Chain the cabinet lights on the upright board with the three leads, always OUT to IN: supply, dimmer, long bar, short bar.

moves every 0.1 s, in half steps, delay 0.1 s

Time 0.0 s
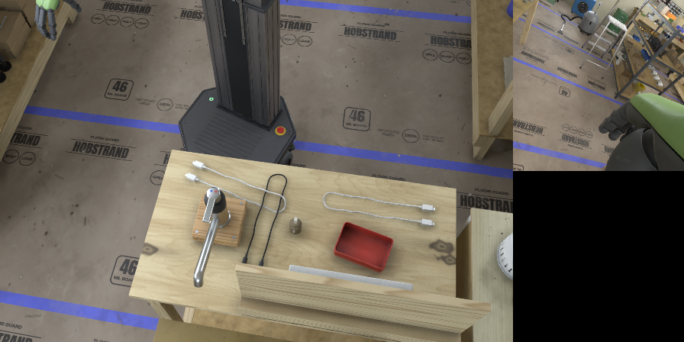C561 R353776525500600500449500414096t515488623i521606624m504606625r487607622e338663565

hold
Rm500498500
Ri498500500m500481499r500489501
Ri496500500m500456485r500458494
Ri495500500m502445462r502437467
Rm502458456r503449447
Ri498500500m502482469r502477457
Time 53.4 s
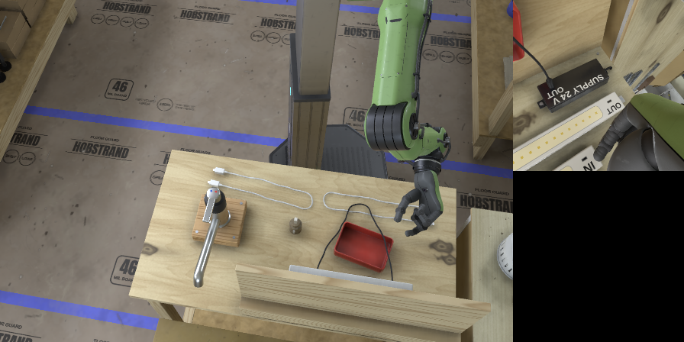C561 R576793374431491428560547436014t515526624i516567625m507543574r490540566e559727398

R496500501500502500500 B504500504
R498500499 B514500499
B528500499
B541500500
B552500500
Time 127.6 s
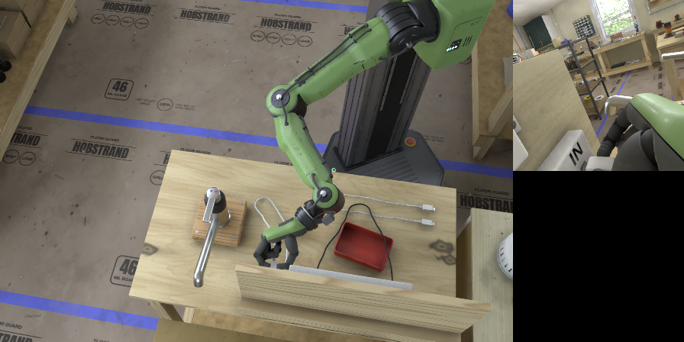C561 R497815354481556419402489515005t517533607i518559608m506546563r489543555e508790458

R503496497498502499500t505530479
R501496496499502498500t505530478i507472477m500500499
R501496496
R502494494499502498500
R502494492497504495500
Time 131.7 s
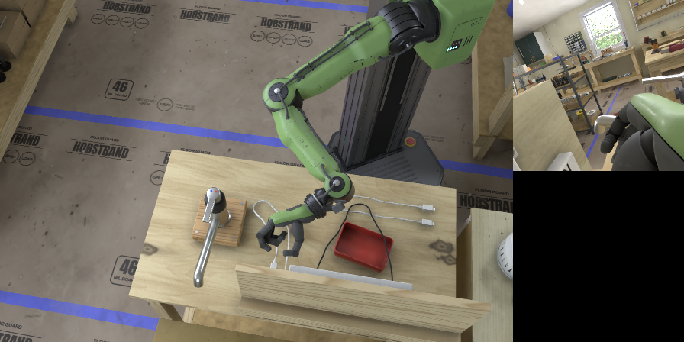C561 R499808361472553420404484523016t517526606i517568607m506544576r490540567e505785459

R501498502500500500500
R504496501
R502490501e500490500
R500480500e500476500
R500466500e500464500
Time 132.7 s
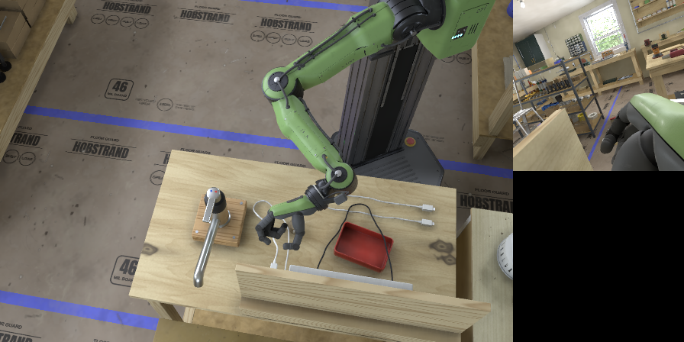C561 R499794361472553420404484523015t517526606i517568607m506543574r491540566e506773459

R499452502e500452500
R499450502e500454500
R499452502e500454500
R500454500e500454500
R500454500e500454500
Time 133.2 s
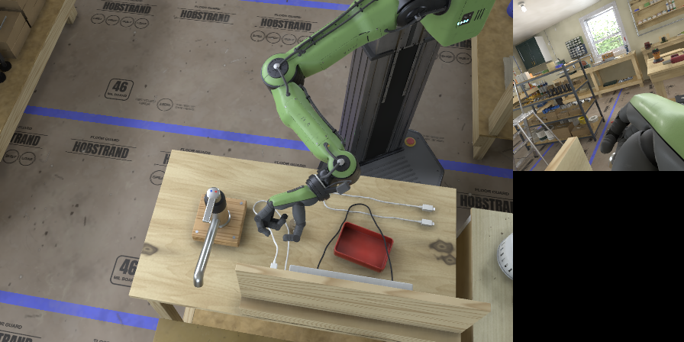C561 R499781361471553420404484524015t517526606i517568607m506543574r491540566e506760459

R499452502e500454500
R499452502e500452500
R499452502e500452500
R499454502e500454500
R499454502e500454500
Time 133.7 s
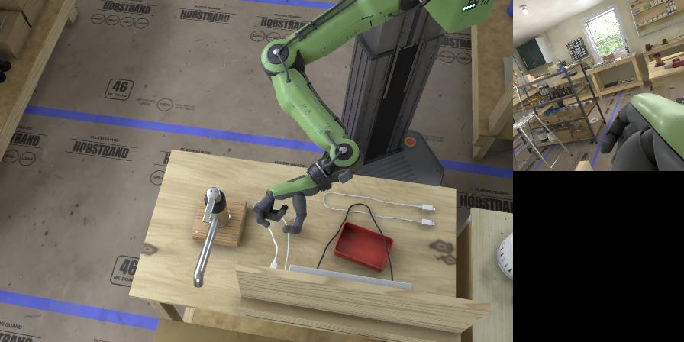C561 R499769361471553420404484524015t517526606i517568607m506543574r491540566e506748459

R502460501e499456502
R502468501e499460502
R500482500e499476502
R500492500e500490500
hold
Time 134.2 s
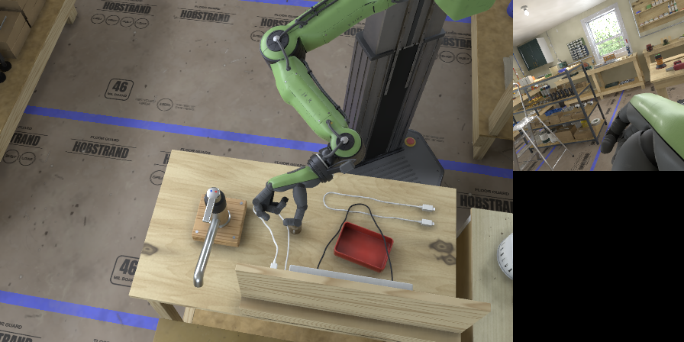C561 R499761361472553420404484523015t517526606i517568607m506543574r491540566e506738459

hold
B500500502
B500500511
B500500528
B500500547
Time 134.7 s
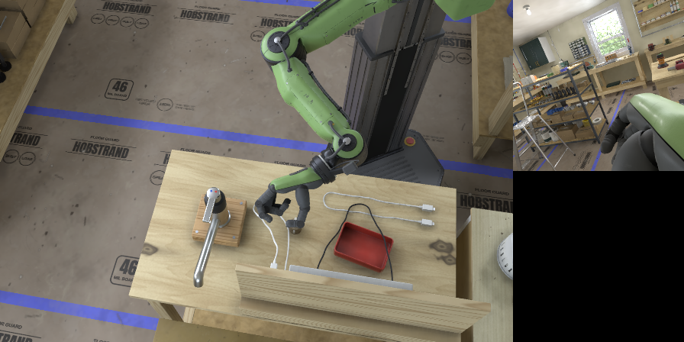C561 R502761359474553420404484521015t517526606i517568607m506543574r491540566e506738458

R505498497 B500500560
R507498498 B500500566
R504498499500498500500 B500500564
B500500557
R499498502500500500500 B500500544
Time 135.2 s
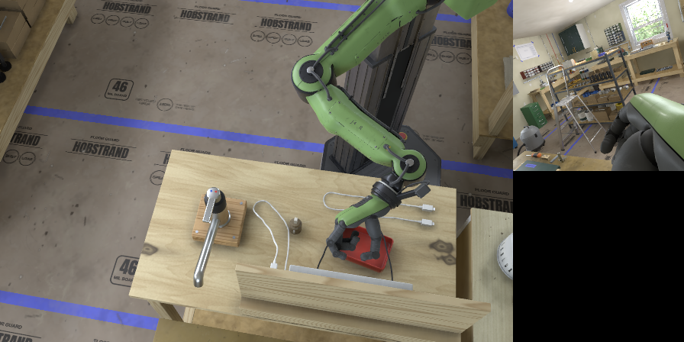C561 R542761338492553416401484499015t517526606i517568607m506543574r491540566e522738438

R498500501 B500500527
hold
R496500501
hold
hold
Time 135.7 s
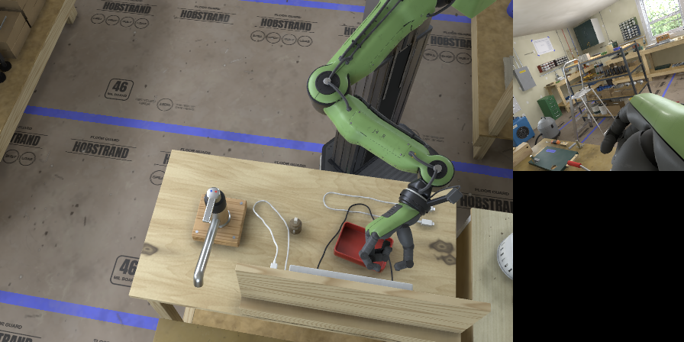C561 R554761334498553415402484493015t517526606i517568607m506543574r491540566e530738430

R502500501500500500500
hold
hold
hold
R510516511504496501500
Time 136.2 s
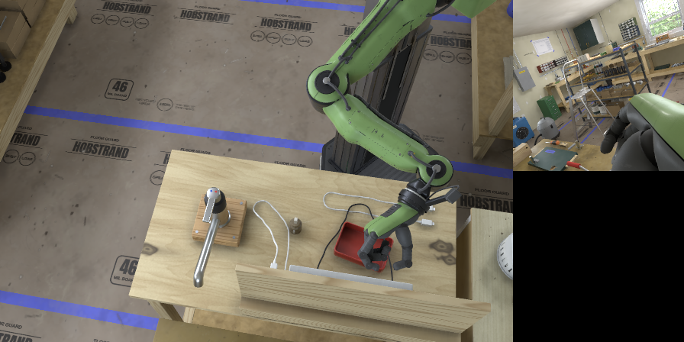C561 R554761335497553415401484493015t517526606i517568607m506543574r491540566e530737430

R521536522509490505500
R535562540517482507500
R543578555523478508500
R547586566525476507500
R544586570527476507500
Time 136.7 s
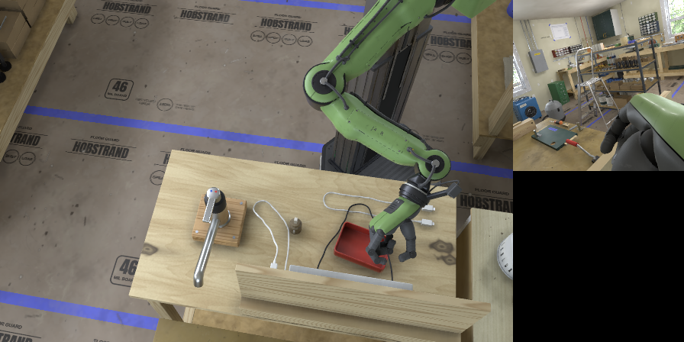C561 R561775344505564423404481478015t517526606i517568607m506543574r491540566e528740434

R541584573527474507500
R540584575528472505500
R538584576528472503500
R538586576528470503500
R537588572528464503500
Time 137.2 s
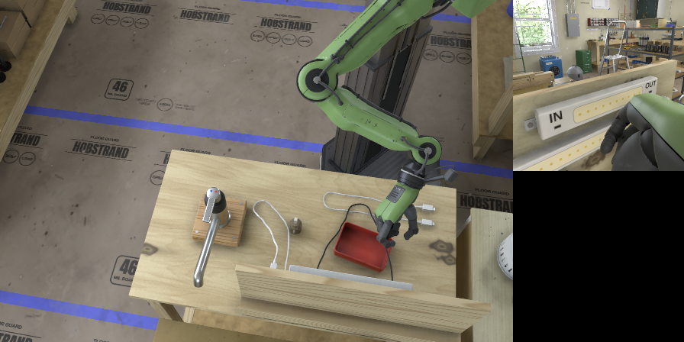C561 R571795363517579441413484454015t517526606i517568607m506543574r491540566e525745442

R538592568529460501500
R539596564527458501500
R541596563523454498500
R541594563519448497500
R542592567514446495500
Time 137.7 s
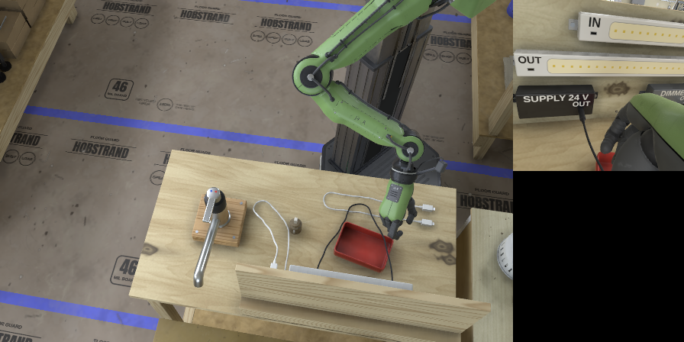C561 R581819381531590471436498423015t517526606i517568607m506543574r491540566e524755455

R543588571508444494500
R541582571502444492500
R532560558498456493500
R520536541497472495500
R509514521
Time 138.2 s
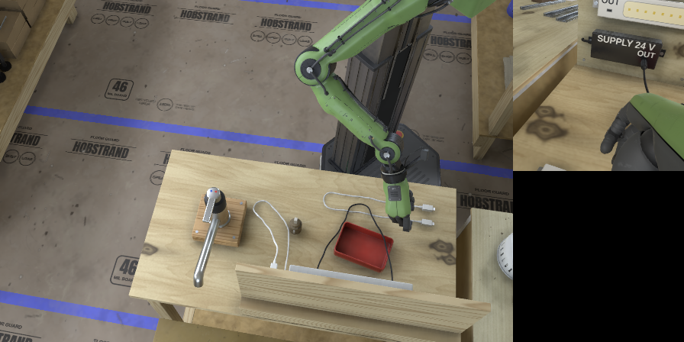C561 R592841399544590494478504403015t517526606i517568607m506543574r491540566e527766472

R502504509500496500500
hold
hold
R507502496498500499500
R519506491t500503499i500497499m500500499
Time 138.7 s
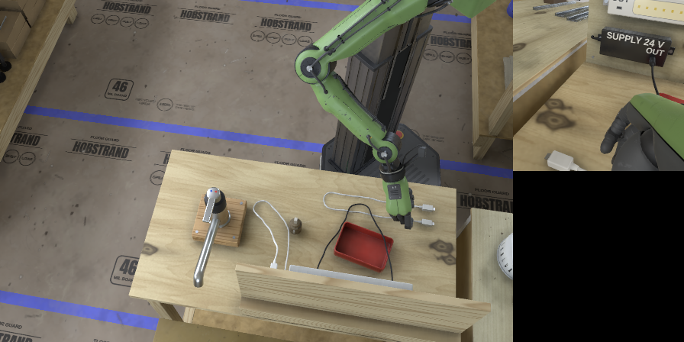C561 R593843402545589496484504401015t517526606i517568607m506543574r491540566e527767474

R531508485496502499500t500501500i500500501m500501500
R538512483496502499500t500503499i500497499m500500499
R538518483t500499500i500500501m500500501
R530524487
R519522493
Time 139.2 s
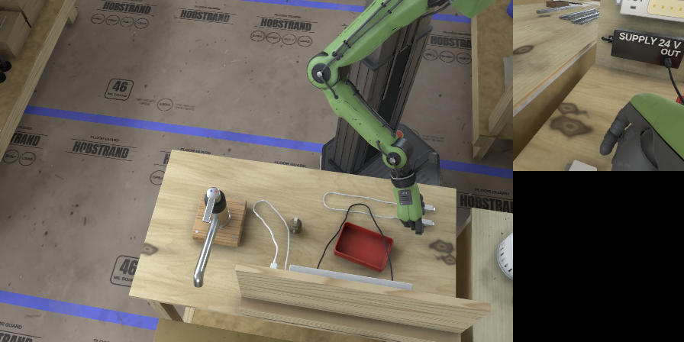C561 R601846399545589493483501401012t517528606i517566607m506543574r491540566e535775476

R505518495
R499512496500500500500
R498506491
R499506489500502500500
R497510487
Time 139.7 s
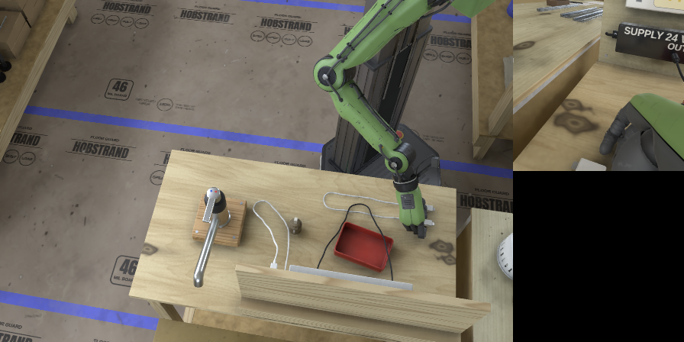C561 R603850397545589492483500402014t518526606i517567608m506543575r491540566e540779477

R498512491t499500501
R498514491
R499516489t498500501
R499516487
hold
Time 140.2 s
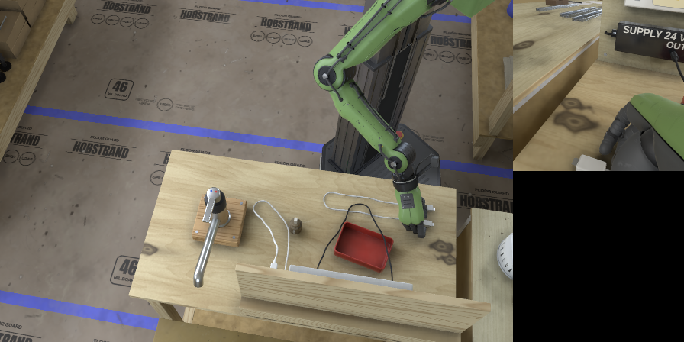C561 R603850398546589493482501402013t519528606i517567608m506543575r491540566e540779477

Rt497498501
R497514479t496497502
R498506485t496496502
R501498488t496495502
R502498484t496495502
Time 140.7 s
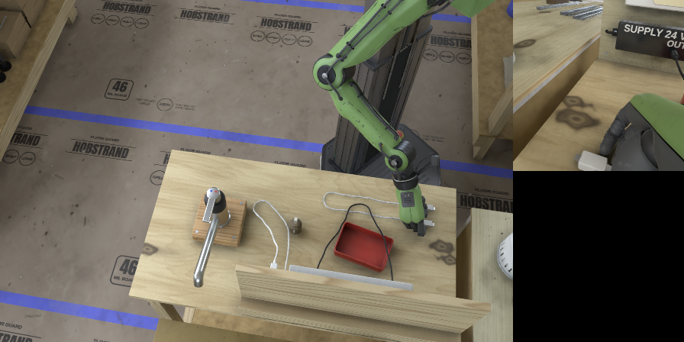C561 R603850399545589493482502402012t518528606i517567608m506543575r491540566e540779478

R504500478t497496501
R503502480
R501504482498502499500
R499506481
R497506481t500501499
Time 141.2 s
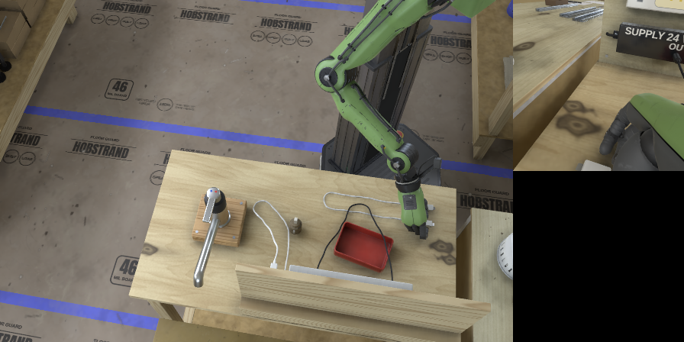C561 R604849396545589492481501402016t515524608i517567608m506543575r491540566e541780476

R496504482499502502500t501501499
R496504482t501501499
R497500487498502499500t501501499
Rt501501500
R498500501500500500500t501501500
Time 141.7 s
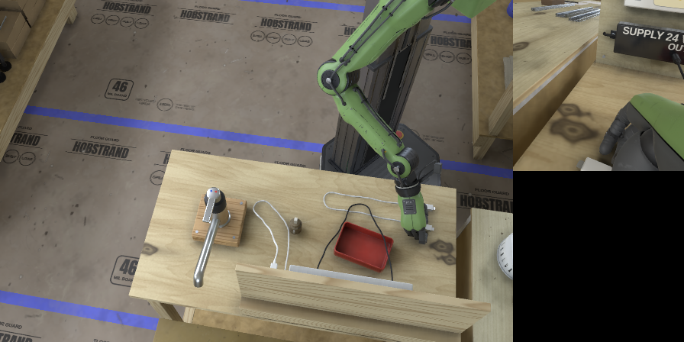C561 R603850393545589491480500402014t516526606i517567608m506543575r491540566e542780475

R498502506
R498504506
R497506503
R498508501
R500506500
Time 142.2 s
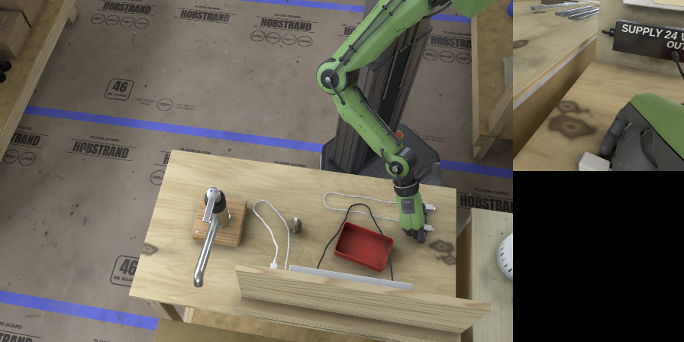C561 R603851394545589492480501402014t517526606i517567608m506543575r491540566e542780475

R500504500
R500504500500500500500i500501500
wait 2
R499502502502502501500
R499500504504504499500
R499504504t500500501
R499506502
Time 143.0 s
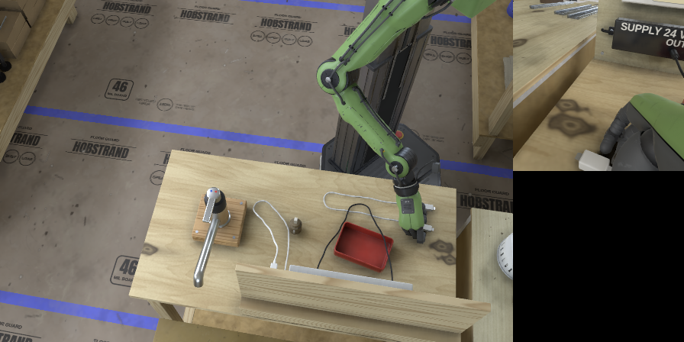C561 R603851395545589492479502402014t517527606i518568608m506543575r491540566e542780475

Ri499500500
hold
Rt500504500i500496500
hold
Rt500504500i500496501
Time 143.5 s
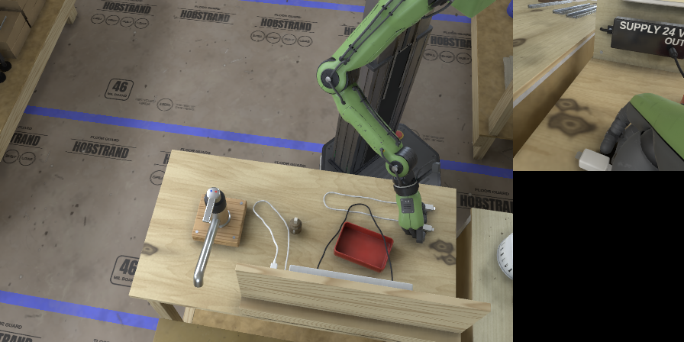C561 R603852395545589492479502402012t518528606i517566607m506543575r491540566e542780476

Ri501496501
R500506500i501496501
Rt500502500i501496500
Rt500503500i500496500
Ri500496500
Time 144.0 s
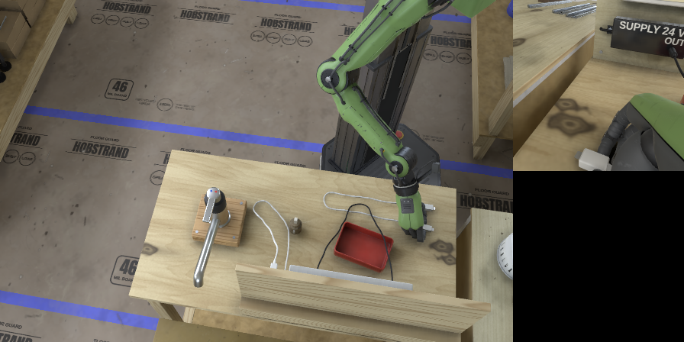C561 R603852395545589492479502402006t518532606i519561607m506543575r491540566e542780476

Rt500500499i500499500m500500499
Rt500502499i500497499m500500497r500500497
hold
Rt500504499i500497499m500500497
Rm500500497r500500497
hold
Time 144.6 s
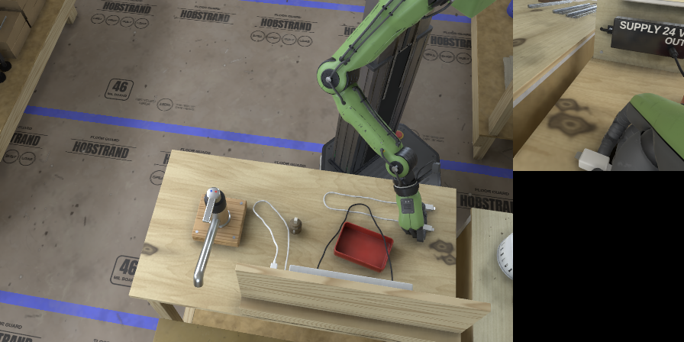C561 R603852395545589492479502402004t518532606i518560607m507543572r491540563e542780476

Rm500500497r500500497
Rt500505498i501494498m500500497r499501498
Rt501513494i502487494
Rt502521488i504480488m500501498r500501499
R498506501t503523486i505478486m500501498r500501498
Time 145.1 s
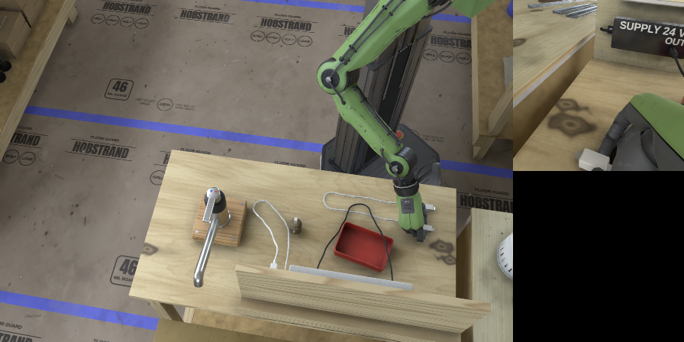C561 R603852395545589492479502402004t518533606i518560607m507543567r490541559e542780475

Rt503524485i505478485m500500497
Rm500500497r500501498
Ri505478485m500501498r500501498
R499502502
R499486502500500500500
R498466499500502500500
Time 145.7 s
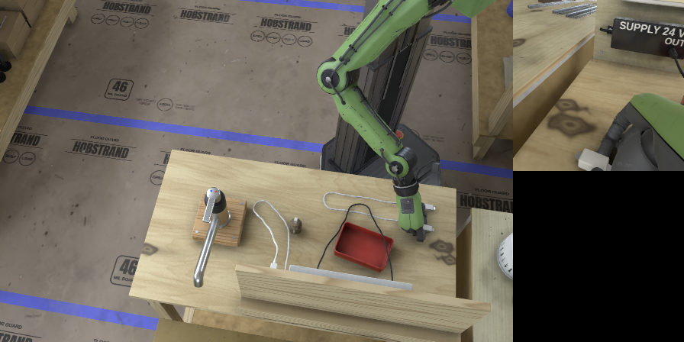C561 R603852395545589492479502402004t518533606i518560607m507545563r490543556e542780475

R487450503506514500500t502523485i505479485m500500499
R473448509514528502500t501519489i504482489r500501499
R463456515515536504500t500514492i503486492m500501498
R459464520515538506500t501515491i503485491m500500499
R455470527514540504500t502518489i504483489
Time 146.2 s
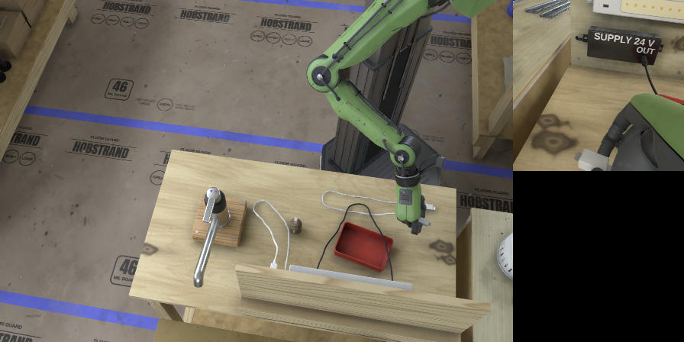C561 R597841396543590491462508408004t518533607i518560608m507545562r490544555e534774473

R453472535512542501500t502520488i504481487m500499501
R452474549510542501500t502522486i504479485m500500501r500499501
R453478558511540499500t503524484i506477483
R464486550507532498500i505477483
R474492536505522497500
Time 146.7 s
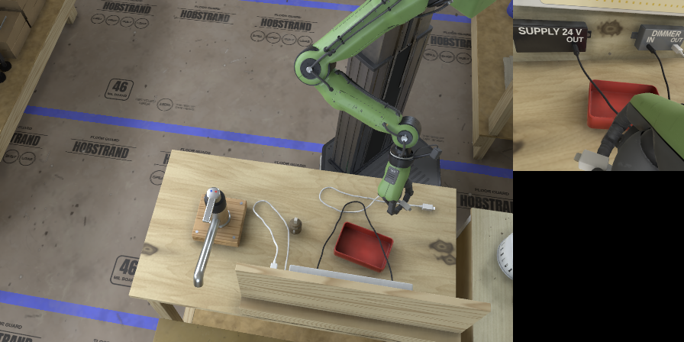C561 R586834405537592486434516427004t518533606i518560608m507545562r490543555e526765472

R487496519502512499500t502523486i505479485
Rt502518489i504482488m500500499r500501499
Rt501514492i503486491r500501498
Rt501511494i503488493r500501499
hold
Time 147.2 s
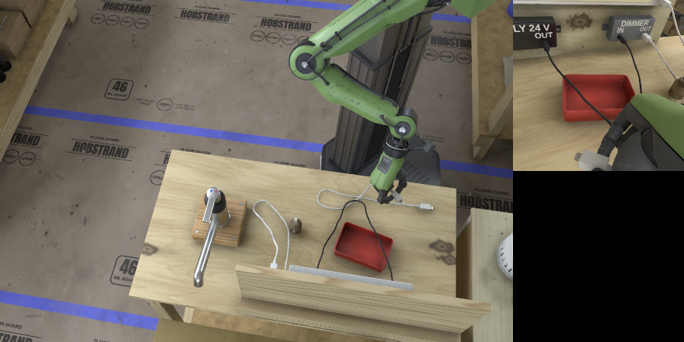C561 R581832411537592483424519438004t518533607i518560608m507545562r490544555e523762473

Rm500500501r500500501
hold
hold
hold
hold
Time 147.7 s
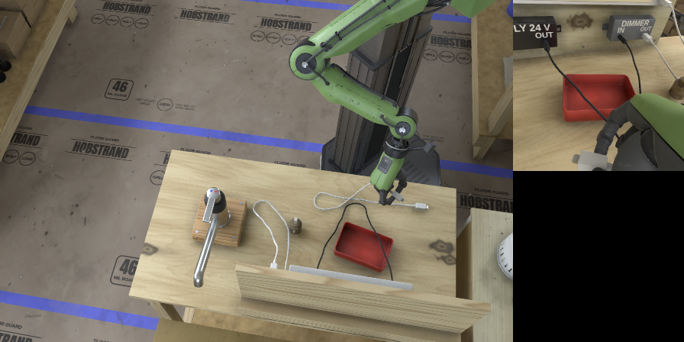C561 R581832411537592484424519438004t517533606i522559608m507545562r490544555e523762473

B500500504
B500500516
B500500535
R504500499 B500500552
B500500561
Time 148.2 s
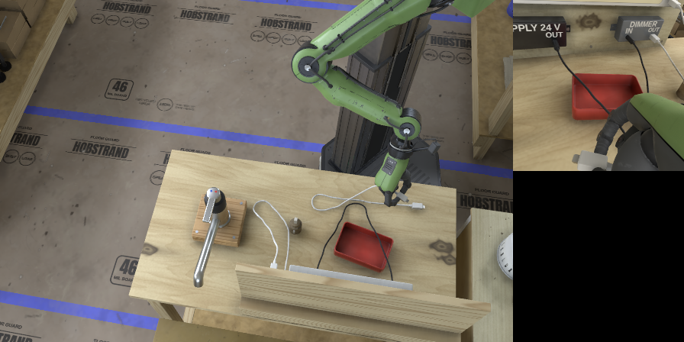C561 R586832410538592485427519434004t517533606i522559608m507545562r490544555e525762469

B500500562
B500500554
B500500540
B500500522
R498500501t503511495r500499500
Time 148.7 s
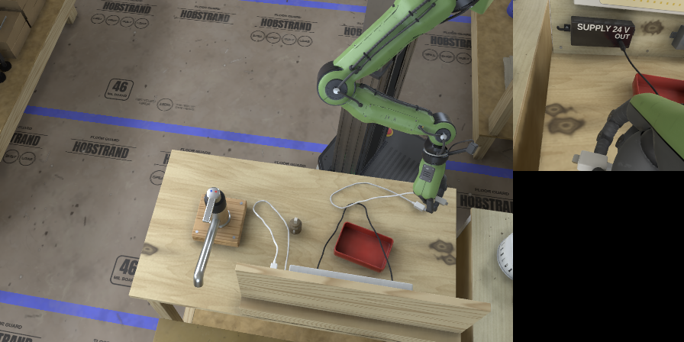C561 R610832407539592493442519421004t517533606i522559608m507545562r490544555e539762453

hold
hold
hold
R500500500
hold
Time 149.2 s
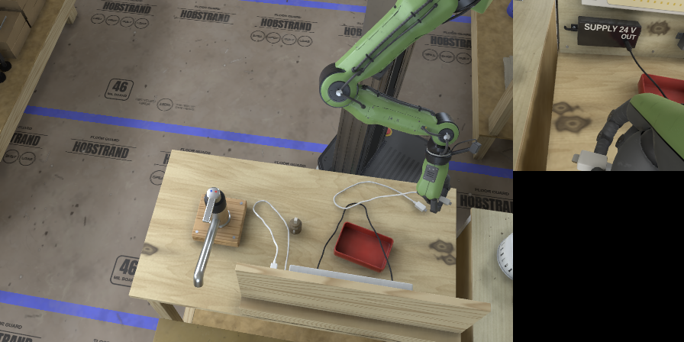C561 R611832407540592494443519420004t518533606i522559608m507545562r490543555e539762453

hold
R493496486498510501500
R484492469495520505500
R473486447490534508500
R467480431485544509500
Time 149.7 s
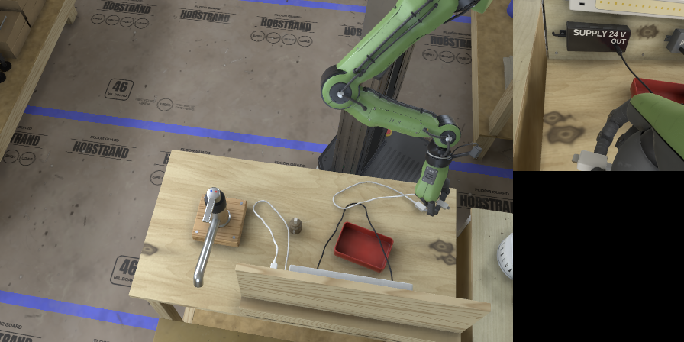C561 R609831402537592487435516426004t518533606i522559608m507545562r490543555e540762451

R463474422483550510500t503512494i499487491
R464470416481550509500t503515493i500485490
R469470407481550509500t503517491i501483488
R473470398481550507500t502520488i504482487
R481470393484550506500t503522486i505480485
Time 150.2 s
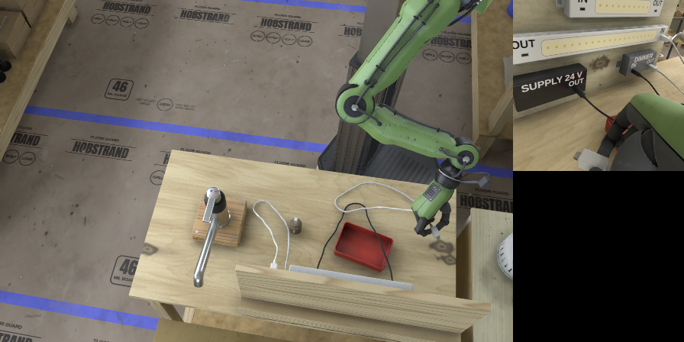C561 R599825379517590460408500460004t520533607i519559608m507545562r490543555e549766442

R486468391487550503500t503524484i505478483
R490466392492552500500
R493466403496552499500
R498472431501540496500i505478484
R500480461503524497500
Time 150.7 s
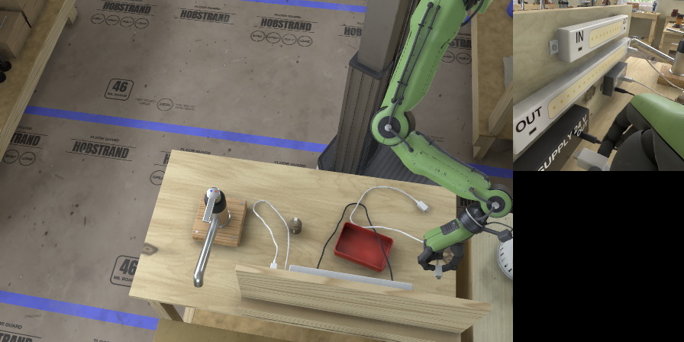C561 R596818354497587451400498502004t521533607i518559608m507545562r490543555e571770428

R500488485501510498500
Rt500521488i504481487
R498498501t499517491i503485490m500500498r500501499
R500500500500500500500t499512494i502489493
Rt500511494m500500499
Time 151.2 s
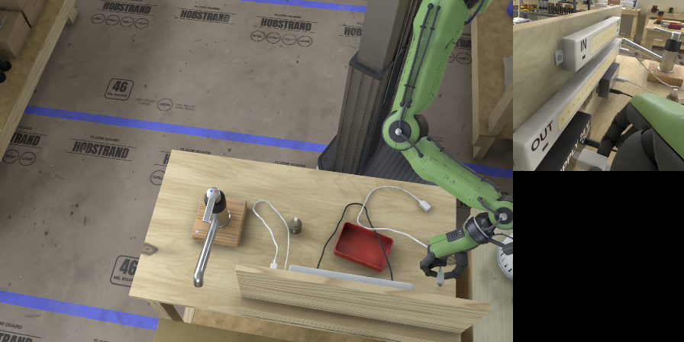C561 R596815349493587452401499513004t520533607i519559608m507545561r490544555e577769424

Rm500500501
R499500502
hold
Rm500500501r500499501
hold
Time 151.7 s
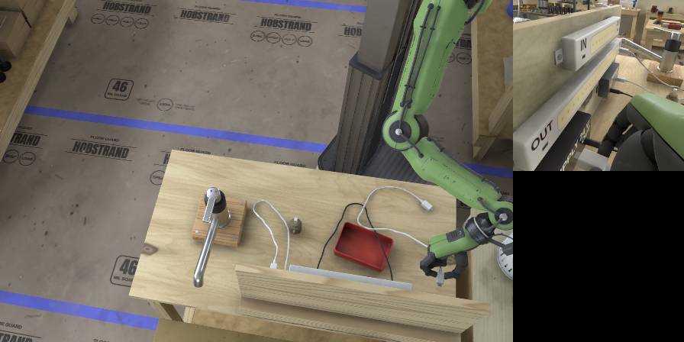C561 R596815349493588452401499513004t520533607i518559608m507545562r490544554e577769424

hold
hold
hold
hold
hold
